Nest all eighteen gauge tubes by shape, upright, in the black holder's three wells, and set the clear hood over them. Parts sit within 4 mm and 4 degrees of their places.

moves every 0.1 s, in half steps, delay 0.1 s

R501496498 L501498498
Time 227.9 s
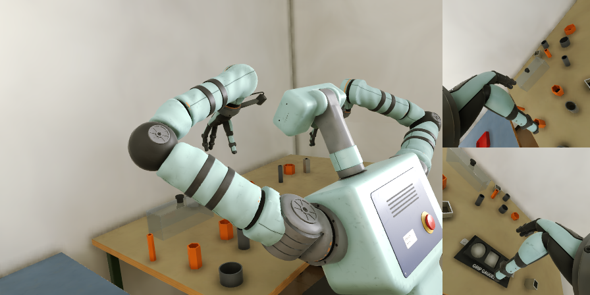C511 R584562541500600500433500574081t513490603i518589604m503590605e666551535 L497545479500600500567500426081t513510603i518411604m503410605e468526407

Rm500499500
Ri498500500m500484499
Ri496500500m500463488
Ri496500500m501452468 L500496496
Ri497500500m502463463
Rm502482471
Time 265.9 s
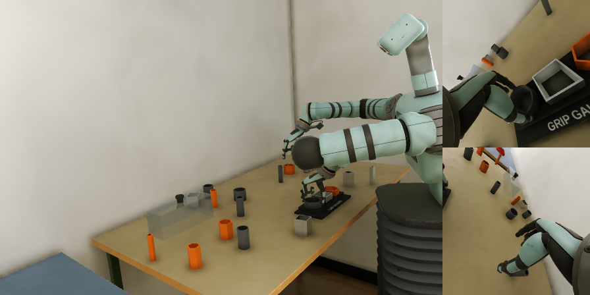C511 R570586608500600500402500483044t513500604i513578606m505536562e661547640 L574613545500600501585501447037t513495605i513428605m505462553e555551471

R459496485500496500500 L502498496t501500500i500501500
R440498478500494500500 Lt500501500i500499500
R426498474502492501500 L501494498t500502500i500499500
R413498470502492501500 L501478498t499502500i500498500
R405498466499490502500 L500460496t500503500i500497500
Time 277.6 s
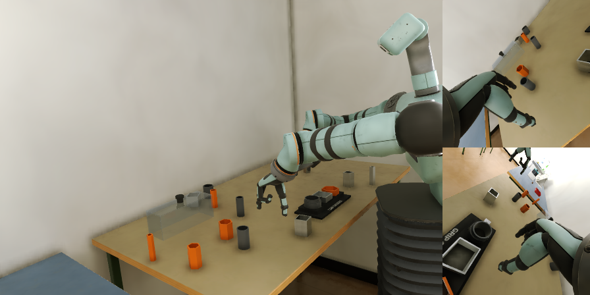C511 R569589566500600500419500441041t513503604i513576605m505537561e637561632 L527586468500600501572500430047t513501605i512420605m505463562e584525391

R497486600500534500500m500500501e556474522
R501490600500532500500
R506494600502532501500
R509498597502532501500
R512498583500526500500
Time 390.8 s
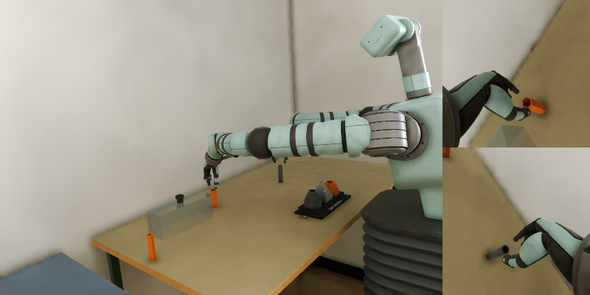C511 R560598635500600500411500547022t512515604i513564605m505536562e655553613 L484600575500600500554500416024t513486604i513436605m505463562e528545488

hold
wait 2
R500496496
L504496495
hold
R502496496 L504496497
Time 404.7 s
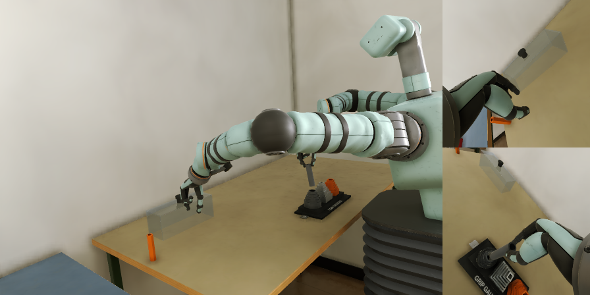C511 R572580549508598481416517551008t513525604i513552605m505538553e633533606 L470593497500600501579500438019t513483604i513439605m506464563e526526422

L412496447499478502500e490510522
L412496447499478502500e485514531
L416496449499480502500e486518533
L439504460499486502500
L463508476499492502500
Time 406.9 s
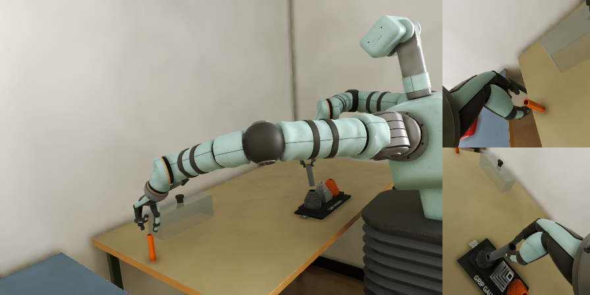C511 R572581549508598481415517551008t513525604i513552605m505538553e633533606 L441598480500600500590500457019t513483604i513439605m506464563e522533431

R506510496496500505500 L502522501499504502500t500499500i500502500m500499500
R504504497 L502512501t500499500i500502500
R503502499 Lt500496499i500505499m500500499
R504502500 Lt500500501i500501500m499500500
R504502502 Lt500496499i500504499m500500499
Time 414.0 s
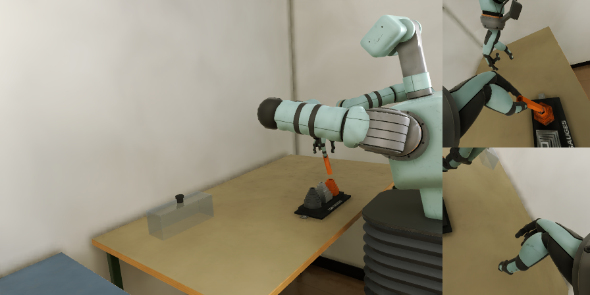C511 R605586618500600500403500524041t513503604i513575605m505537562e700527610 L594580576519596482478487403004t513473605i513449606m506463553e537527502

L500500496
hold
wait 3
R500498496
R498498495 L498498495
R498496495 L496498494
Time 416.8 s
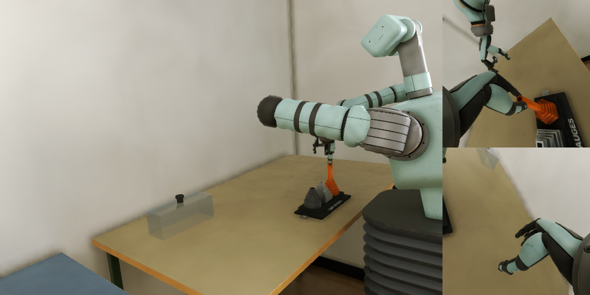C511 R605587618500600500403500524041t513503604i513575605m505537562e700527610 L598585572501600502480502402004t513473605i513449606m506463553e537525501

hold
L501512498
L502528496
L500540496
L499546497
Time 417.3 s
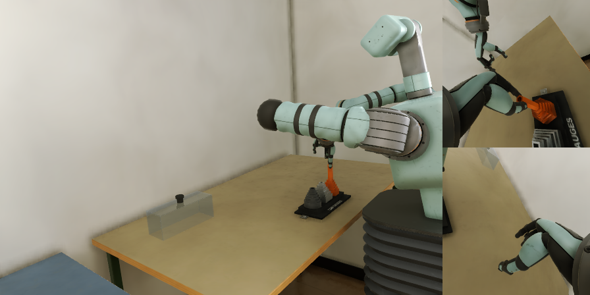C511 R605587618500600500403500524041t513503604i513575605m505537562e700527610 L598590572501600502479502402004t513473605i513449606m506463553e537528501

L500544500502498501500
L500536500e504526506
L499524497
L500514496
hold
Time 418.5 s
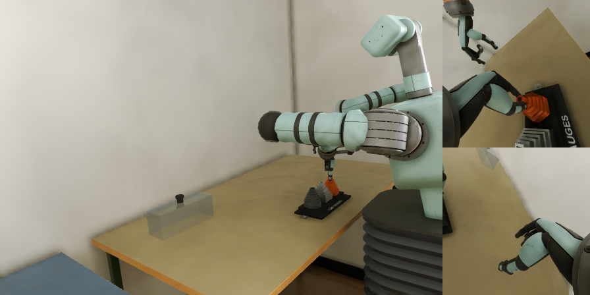C511 R605587618500600500403500524041t513503604i513575605m505537562e700527610 L598601572501600502480502402005t513474605i513449606m506462553e537537503

Lt500502500i500498500
Lt500503500i500498500
Lt500506500i499493500m500500501
Lt501507500i500494500m500500502
Lm500500506
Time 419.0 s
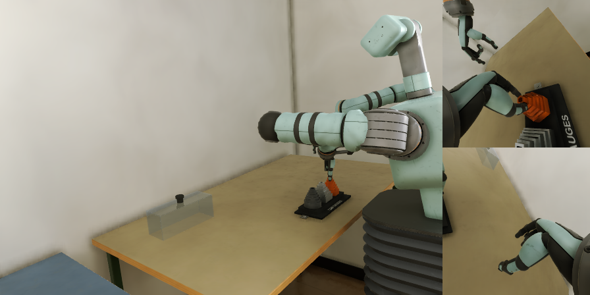C511 R605587618500600500403500524041t513503604i513575605m505537562e700527610 L597601572501600502480502402010t512477605i513446606m506463553e537537503

Lt500501500i500499500
Lt500498500m500500505
Lt500501500i500498500m499500504
L502494496t500506500i500493500
L502488496
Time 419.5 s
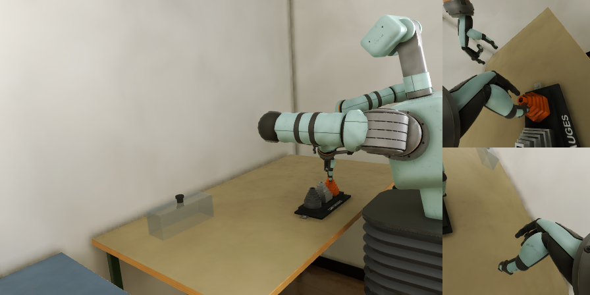C511 R605587618500600500403500524041t513503604i513575605m505537562e700527610 L597601572501600502480502402016t513481605i513441606m506464560e537537503

L501480498m500500501
L499476497
L499476497
L495472497t500501500
L479464492499496502500
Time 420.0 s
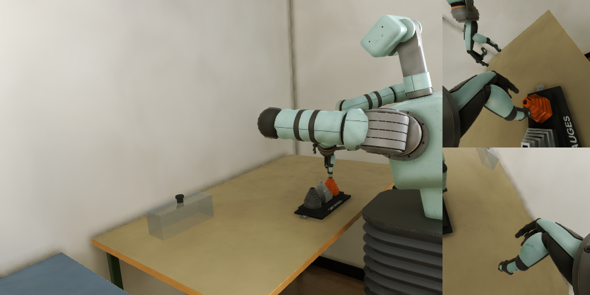C511 R605587618500600500403500524041t513503604i513575605m505537562e700527610 L597597572501600502480502402025t513487605i513434606m505464562e537533502

L462460487499494502500
L434458480500488500500
L410462475500482500500
L398472472500480500500
L394482472500480500500
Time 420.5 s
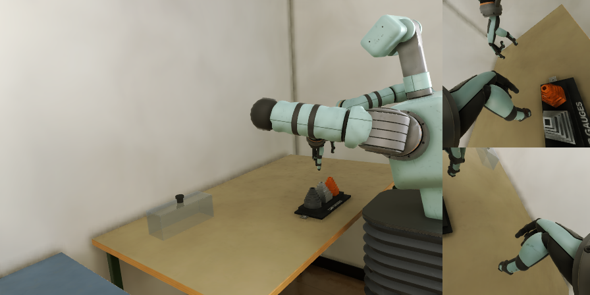C511 R605587618500600500403500524041t513503604i513575605m505537562e700527610 L583587568500600502489502401026t513487605i513434606m505464562e530525491

L396492473498480499500
L396496473497478501500
L394496472499476502500
L394498472499478502500
L394498472500478500500e489496448
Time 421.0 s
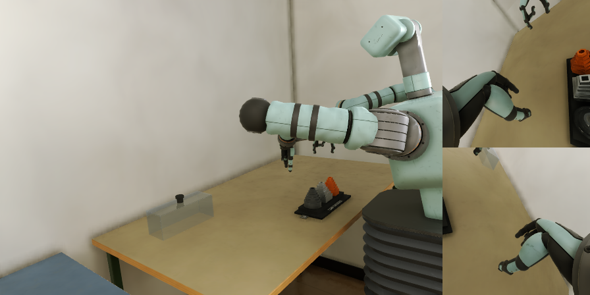C511 R605587618500600500403500524041t513503604i513575605m505537562e700527610 L553585561500600502510502401026t513487605i513434606m505464562e522524472

L395498470500476500500
L395496470499476502500
L394496472499476502500
L396498473500476500500
L394498472500476500500
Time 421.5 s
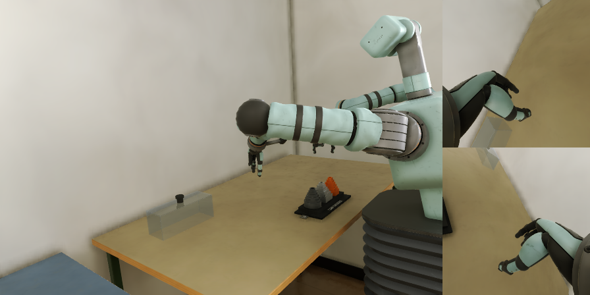C511 R605586618500600500403500524041t513503604i513575605m505537562e700527610 L523585553500600501532501405026t513487605i513434606m505464562e520524459

L394496472499478502500
L396496473499478502500
L396496473499476502500
L396498473499476502500e499510506
L396498473500478500500e499510515
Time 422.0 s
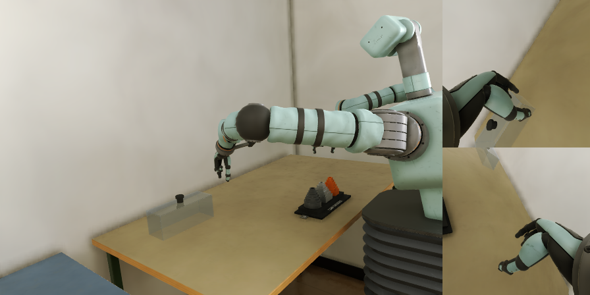C511 R605586618500600500403500524041t513503604i513575605m505537562e700527610 L493585546500600500552500415026t513487605i513434606m505464562e519526454

L396496473500480500500
L396496473499480502500
L401498475501480503500
L427506481501486503500
L457512488499492502500
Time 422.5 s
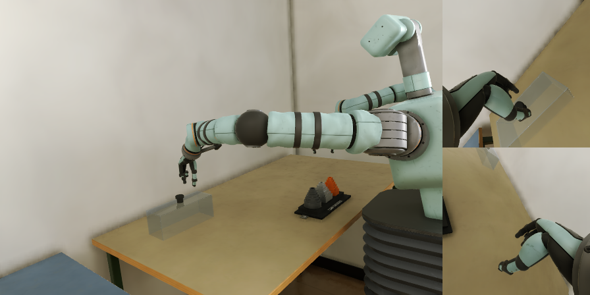C511 R605587618500600500403500524041t513503604i513575605m505537562e700527610 L464585538501600500568499427026t513487605i513434606m505464562e519531459

L478512494499494502500
L491512496
L498512499
L503508499501500503500
L503502499
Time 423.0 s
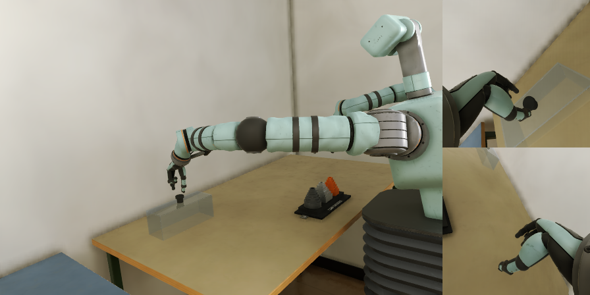C511 R605586618500600500403500524041t513503604i513575605m505537562e700527610 L457589537501600500571499430026t513487605i513434606m505464562e519535464

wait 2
L504498497
hold
Lt500499500i500502500
L504502497t500494499i500507499m500500499
L504510495t500499500i500502500m500500501
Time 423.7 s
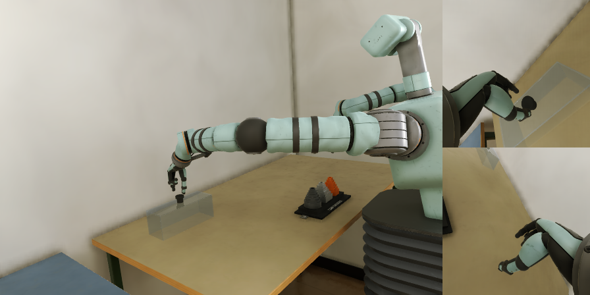C511 R605586618500600500403500524041t513503604i513575605m505537562e700527610 L457590537500600500571500430026t513487605i513434606m505464562e519535463

L504514497t500499500
L503516499i500498500m500500501
L503516499
L504512497
L504506497
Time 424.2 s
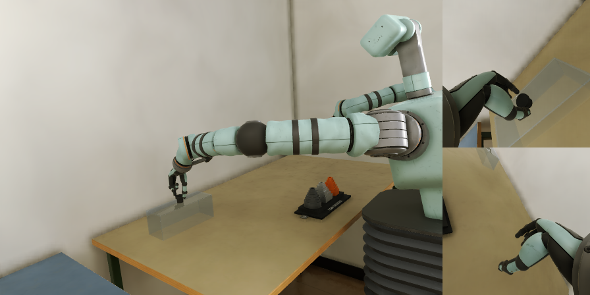C511 R605587618500600500403500524041t513503604i513575605m505537562e700527610 L457595537500600500571500430022t513485605i513437606m505464563e519537463

hold
hold
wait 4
L504496500
hold
L504496497
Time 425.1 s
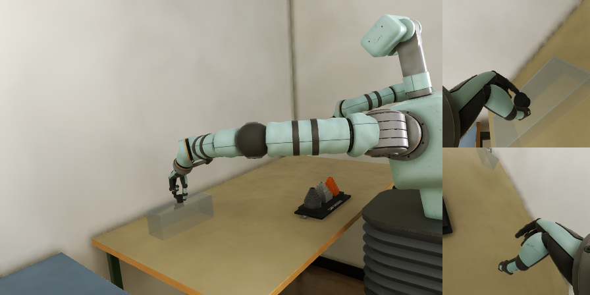C511 R605586618500600500403500524041t513503604i513575605m505537562e700527610 L457596537500600500571500430023t513485605i513437605m505464563e519538463

hold
Lt500496500i500504500
Lt500495500i500506500
L501498498t500495500
Lt500495500i500506500
L504498497t499500500i500501500
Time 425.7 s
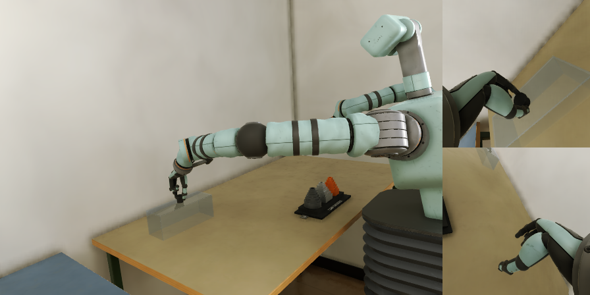C511 R605586618500600500403500524041t513503604i513575605m505537562e700527610 L457596537500600500571500430016t513481605i513441606m505464563e519538463

Lt501483496i502517495m500500498
Lt503469487i505532485m500500497
Lt505460479i507540477
L502494496t505461480m500500497
L501484498t505461480i507539477m500500497
L504472500
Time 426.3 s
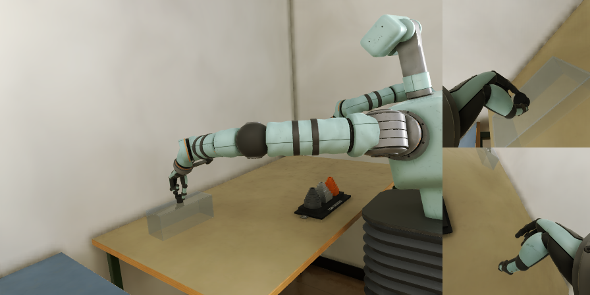C511 R605587618500600500403500524041t513503604i513575605m505537562e700527610 L457595537500600500571500430012t513478604i514443605m505464559e519538463

L513456500m500500497
L529440500e499464488
L553430505e501450478
L574430508m500500498e505448471
L588438511502498501500e506452474
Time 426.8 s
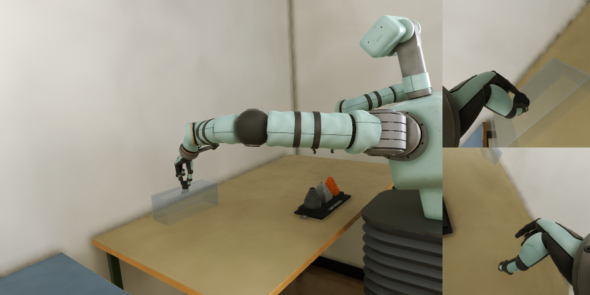C511 R605586618500600500403500524041t513503604i513575605m505537562e700527610 L465582538499600500571501430012t513478604i513443605m505464556e519529458

L596448512e507458481
L600458512m500499498e508462488
L602468513500500500500e507466494
L604472514
L604476514500500500500
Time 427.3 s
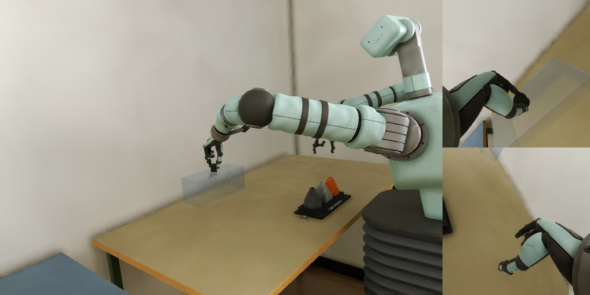C511 R605586618500600500403500524041t513503604i513575605m505537562e700527610 L492571542498600502572503431012t513478604i513443605m505463553e522517452

L604482514502498501500
L607486513
L607488513
L606492515500500500500
L606494515
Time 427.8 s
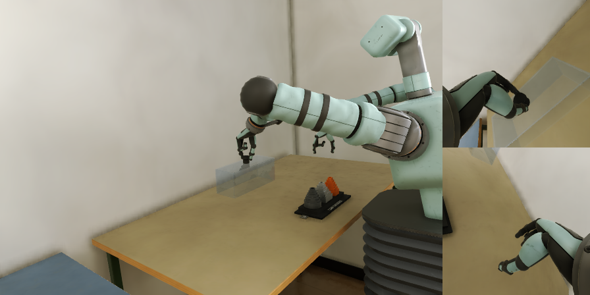C511 R605587618500600500403500524041t513503604i513575605m505537562e700527610 L520568546497600503573504432012t513478604i513443605m505463553e524510455

L606496515502498501500
L607496513
L607496513e528470566
L605496512500500500500e537466571
L603496511502498501500
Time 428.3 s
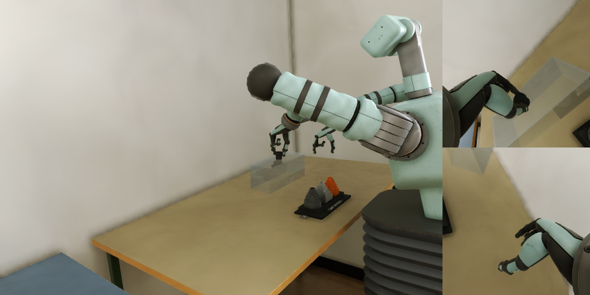C511 R605587618500600500403500524041t513503604i513575605m505537562e700527610 L550568551495600504574506433012t513478604i513443605m505463553e529503471

L605494512
L604496514502500501500
L602504513
L595512510
L574528506502500501500
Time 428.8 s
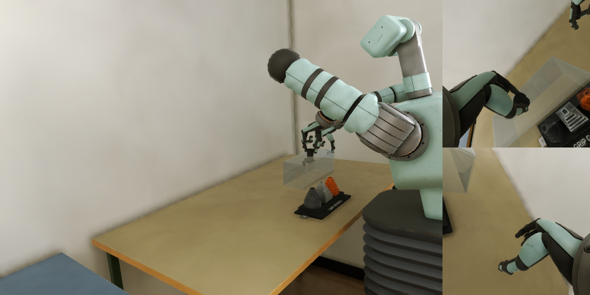C511 R605587618500600500403500524041t513503604i513575605m505537562e700527610 L578569555494600505574508433012t513478604i513443605m505463553e545494492

L551542504
L526548501
L508548497
L502544496
L502536496
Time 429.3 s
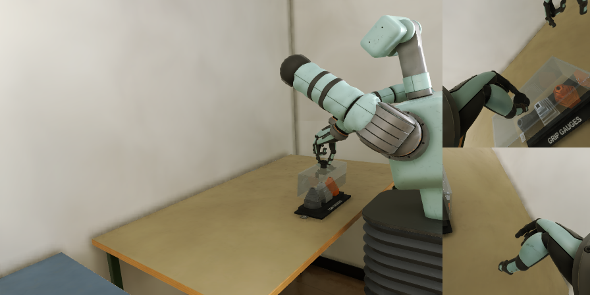C511 R605587618500600500403500524041t513503604i513575605m505537562e700527610 L588582557494600505574508434012t513478604i513443605m505463553e556498506

L502524496
L501510498
L500502496
hold
L499496497
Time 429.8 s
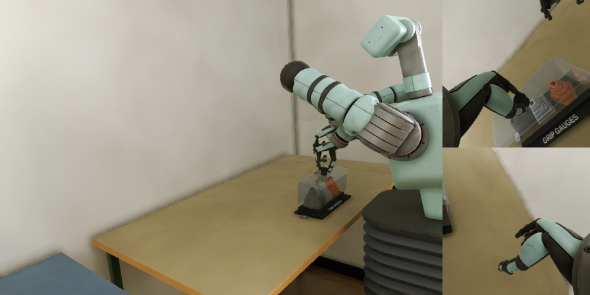C511 R605587618500600500403500524041t513503604i513575605m505537562e700527610 L588588557494600506574508433012t513478604i513443605m505463553e556502509

hold
hold
hold
hold
L500496496
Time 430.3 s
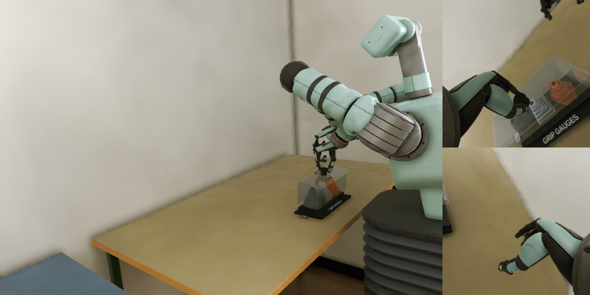C511 R605587618500600500403500524041t513503604i513575605m505537562e700527610 L588588557494600506574508433012t513478604i513443605m505463553e556502509

hold
hold
L499496497
L499500497
L500506496501500498500
L502506496
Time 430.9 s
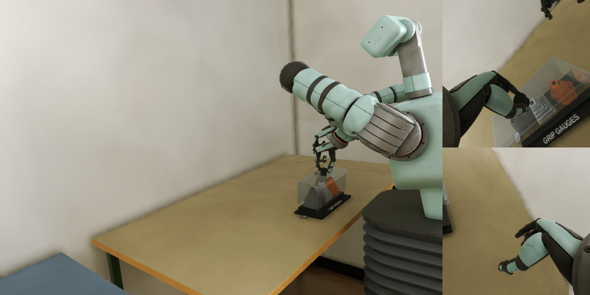C511 R605587618500600500403500524041t513503604i513575605m505537562e700527610 L588588557494600506574508433012t513478604i513443605m505463553e556503509

L501504498
L498502499
L495500502
L492498503499500497500
L491498505496500494500
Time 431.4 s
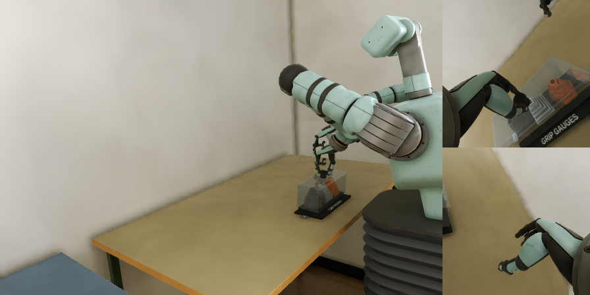C511 R605587618500600500403500524041t513503604i513575605m505537562e700527610 L587591557494600506574508433012t513478604i513443605m505463553e555505510

L493500506494500493500
L495500502494500493500
L498498499
L499496497498500499500
hold
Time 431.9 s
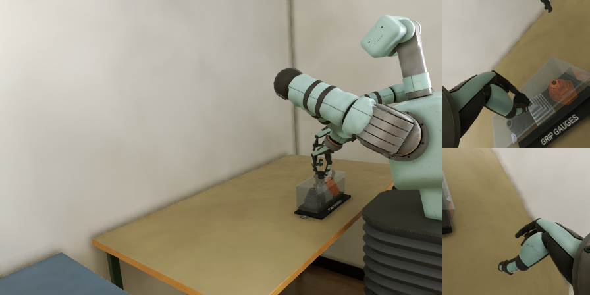C511 R605587618500600500403500524041t513503604i513575605m505537562e700527610 L586592558500600501575501433012t513478604i513443605m505463553e551507508

hold
L501502498
L502506496
L502506496
hold
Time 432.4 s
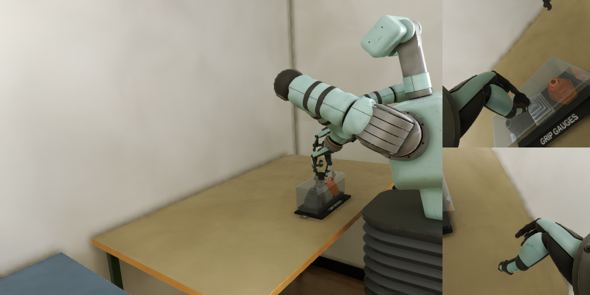C511 R605587618500600500403500524041t513503604i513575605m505537562e700527610 L586593558500600501575500433012t513478604i513443605m505463553e551508508

L499498497
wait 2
L502498496t504469487i506532485
Lt501489497i501512497
Lt500501500i500499500
L499494497t500501500i501499500
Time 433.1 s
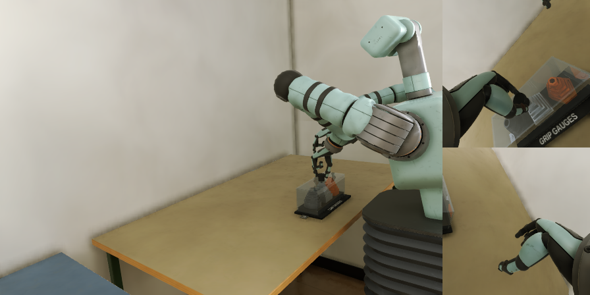C511 R605587618500600500403500524041t513503604i513575605m505537562e700527610 L586594558500600501575500433014t513479604i512442605m505463553e551508509

L499478497t500501500i501499500
L500456496t500501500i500498500
L498436490t500506500i500495500m500500501e490468473
L492422483t500511500i500489500m500501505e486456460
L480420464t500515500i500485500m500501507e480450444
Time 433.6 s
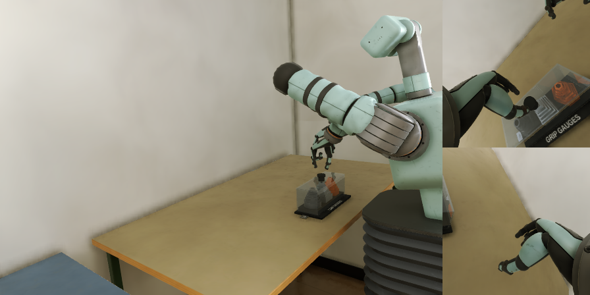C511 R605587618500600500403500524041t513503604i513575605m505537562e700527610 L585583557500600501575500433020t513483605i513438605m505463553e550503505

L468426447t500513500i500487500m500501506
L468448445t500508500i500493500m500500505
L475470455
L485486475
hold
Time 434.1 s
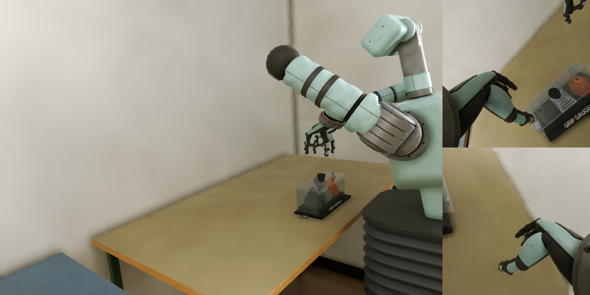C511 R605586618500600500403500524041t513503604i513575605m505537562e700527610 L578569546500600501574501433040t512497605i513424606m505464561e544492488

Lm500500501
hold
L500496496
hold
hold
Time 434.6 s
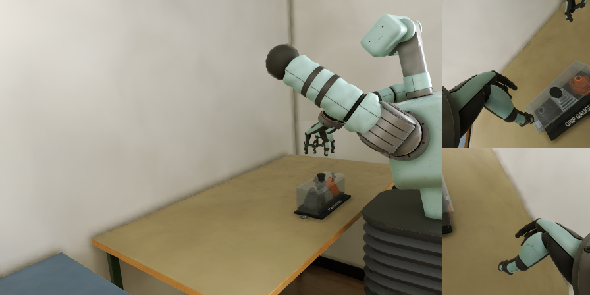C511 R605587618500600500403500524041t513503604i513575605m505537562e700527610 L578569545500600501575500433041t513497605i513424606m505464562e543491487

hold
hold
hold
hold
hold
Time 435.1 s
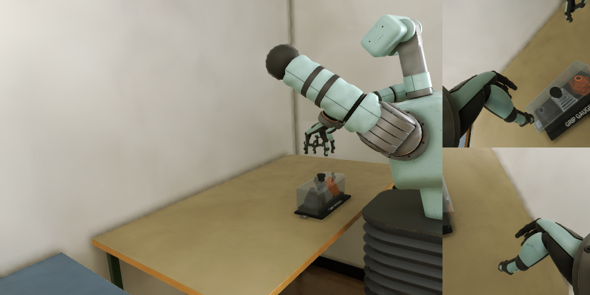C511 R605587618500600500403500524041t513503604i513575605m505537562e700527610 L578569545500600501575500433041t513497605i513424606m505464562e543491487

hold
hold
hold
hold
hold
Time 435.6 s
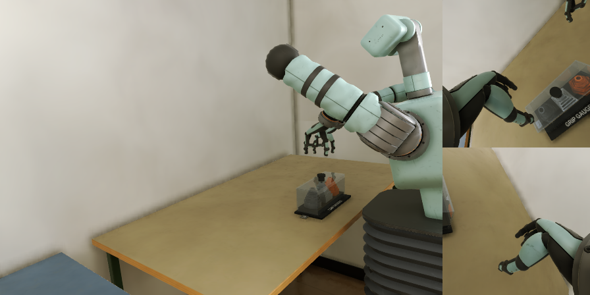C511 R605587618500600500403500524041t513503604i513575605m505537562e700527610 L578569545500600501575500433041t513497605i513424606m505464562e543491487

done
